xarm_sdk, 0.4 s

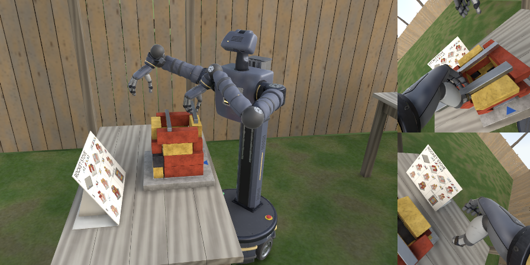R 481 -320 423, 0 0 -100, 95 -30 0, 75, tips 15 2 124, 21 92 126, 4 92 126, -13 92 122, -27 90 109. L 392 -38 371, 0 0 -100, -77 64 0, 14, tips 15 -28 124, 24 -57 125, 4 -58 125, -12 -58 122, -27 -54 109. Base. Camera 1464 1002 951, -66 -62 -43, -68 73 0
right.set_servo_cartesian([480.7, -320.0, 422.6, -179.8, 0.1, 72.7])
right.set_gripper_position(663)
right.move_thumb(15.3, 1.9, 124.3)
right.move_index(21.3, 91.7, 125.6)
right.move_middle(3.9, 91.9, 125.5)
right.move_ring(-12.7, 92.0, 121.9)
right.move_little(-27.2, 90.4, 108.7)
left.set_servo_cartesian([392.5, -38.4, 370.6, -179.9, -0.2, -129.5])
left.set_gripper_position(127)
left.move_thumb(15.1, -28.1, 124.4)
left.move_index(23.9, -56.7, 125.4)
left.move_middle(4.0, -58.1, 125.3)
left.move_ring(-12.1, -58.4, 121.9)
left.move_little(-27.3, -54.2, 109.3)
base.move(0.0, 0.0, 0.0)

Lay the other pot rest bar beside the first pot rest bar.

right.set_servo_cartesian([480.6, -319.8, 423.4, -179.8, 0.0, 72.8])
right.set_gripper_position(662)
right.move_thumb(15.4, 2.8, 124.3)
right.move_index(21.3, 92.0, 125.5)
right.move_middle(3.9, 92.1, 125.6)
right.move_ring(-12.8, 92.2, 121.9)
right.move_little(-28.1, 93.4, 107.5)
left.set_servo_cartesian([396.1, -99.6, 352.7, -179.5, -0.4, -129.6])
left.set_gripper_position(1)
left.move_thumb(17.0, -57.1, 113.4)
left.move_index(20.1, -38.8, 117.5)
left.move_middle(4.2, -52.1, 122.9)
left.move_ring(-11.7, -53.6, 120.4)
left.move_little(-27.4, -55.0, 109.3)
